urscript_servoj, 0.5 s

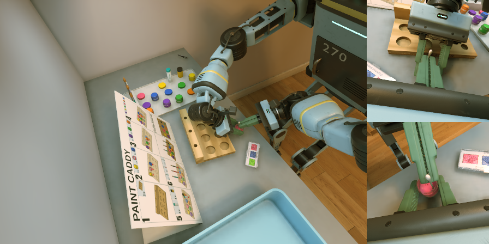R joints 97 10 -94 48 -57 98 -122, 468 -54 20, -71 27 -65, 36 93 -1, 35. L joints 109 7 -126 116 2 -84 -61, 468 -45 58, 84 -31 -44, -35 -94 0, 1. Torso joints 412. Base. Camera 818 270 683, -19 -56 -80, -90 43 -8
servoj([1.6953, 0.1702, -1.6405, 0.8445, -0.9956, 1.7180, -2.1209]) # right
rq_move(174) # right
servoj([1.9111, 0.1136, -2.1927, 2.0236, 0.0372, -1.4623, -1.0701]) # left
rq_move(252) # left
set_torso([0.412])
set_base([0.000, 0.000, 0.0000])

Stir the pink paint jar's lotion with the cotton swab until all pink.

servoj([1.6964, 0.1692, -1.6407, 0.8450, -0.9957, 1.7178, -2.1189]) # right
rq_move(183) # right
servoj([1.9123, 0.0849, -2.1855, 1.9981, 0.0549, -1.4592, -1.0682]) # left
rq_move(255) # left
set_base([0.000, 0.000, -0.0001])
